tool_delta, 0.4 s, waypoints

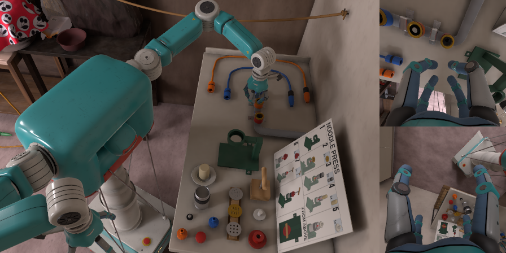R -226 772 267, 0 100 0, 52 0 85, 126, tips 0 -73 123, 72 0 123, 0 72 123, -72 0 123. L 278 974 931, 1 100 -1, 83 -1 -56, 30, tips 0 22 123, 21 0 123, 0 -21 123, -22 0 123. Base. Camera 1147, 1 78 63, 100 -1 0

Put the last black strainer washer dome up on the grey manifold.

Rm500500500 L337508501500499531501t500500500i500500500m500499500r500500500
